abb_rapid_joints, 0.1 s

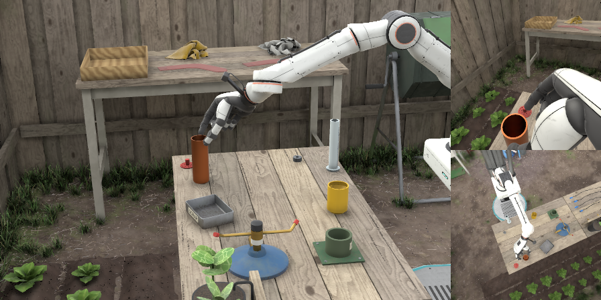R joints -5 45 69 -69 50 121, 917 -38 158, 58 10 -81, 16 -99 -1, 47, tips 22 20 176, 22 114 178, 9 62 105, -14 57 94, -30 56 85. Torso joints 479. Base. Camera 911 1883 890, -3 -92 -38, -100 4 -3
MoveAbsJ [-5.5,45.3,68.8,-68.7,49.9,120.5], vmax, fine, tool0;
g_MoveTo 46.8;
Set_thumb [21.7,19.9,176.5];
Set_index [21.6,114.0,178.0];
Set_middle [8.5,62.0,105.2];
Set_ring [-14.1,56.9,93.9];
Set_little [-29.9,55.8,84.5];
Set_torso [479.0];
Set_base [0.0,0.0,0.0];

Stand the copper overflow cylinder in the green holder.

MoveAbsJ [-5.6,48.8,65.5,-69.3,49.6,121.5], vmax, fine, tool0;
g_MoveTo 32.5;
Set_thumb [21.7,30.0,176.5];
Set_index [21.6,102.2,178.0];
Set_middle [8.6,61.9,104.9];
Set_ring [-14.2,57.3,93.8];
Set_little [-29.4,55.9,84.6];
